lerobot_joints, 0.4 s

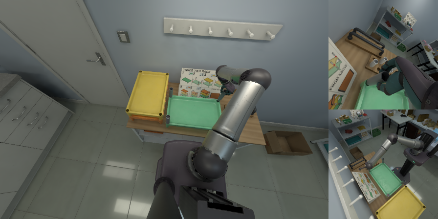R joints 26 68 23 62 -66 68 121, 635 -255 225, 1 1 -100, -19 -98 -1, 25, tips 15 24 124, 24 65 125, 7 64 125, -10 43 57, -21 40 53. Torso joints 871. Base. Camera 9 161 959, 48 7 -88, 14 -99 0
{"j1.pos": 25.6, "j2.pos": 68.2, "j3.pos": 23.3, "j4.pos": 62.0, "j5.pos": -66.0, "j6.pos": 67.8, "j7.pos": 120.6, "grip.pos": 26, "thumb_x.pos": 15.3, "thumb_y.pos": 24.5, "thumb_z.pos": 124.2, "index_x.pos": 24.5, "index_y.pos": 65.2, "index_z.pos": 125.1, "middle_x.pos": 6.5, "middle_y.pos": 64.4, "middle_z.pos": 124.9, "ring_x.pos": -10.5, "ring_y.pos": 43.0, "ring_z.pos": 56.6, "little_x.pos": -21.1, "little_y.pos": 39.7, "little_z.pos": 52.8, "t1.pos": 871.1, "forward.pos": 0.0, "left.pos": 0.0, "turn_left.pos": 0.0}

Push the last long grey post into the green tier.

{"j1.pos": 25.5, "j2.pos": 70.5, "j3.pos": 23.3, "j4.pos": 61.2, "j5.pos": -67.3, "j6.pos": 66.9, "j7.pos": 121.8, "grip.pos": 11, "thumb_x.pos": 17.0, "thumb_y.pos": 41.9, "thumb_z.pos": 119.6, "index_x.pos": 22.9, "index_y.pos": 55.3, "index_z.pos": 122.4, "middle_x.pos": 6.1, "middle_y.pos": 56.4, "middle_z.pos": 121.9, "ring_x.pos": -10.7, "ring_y.pos": 43.3, "ring_z.pos": 56.1, "little_x.pos": -20.5, "little_y.pos": 39.9, "little_z.pos": 52.9, "t1.pos": 870.6, "forward.pos": 0.0, "left.pos": 0.0, "turn_left.pos": 0.0}
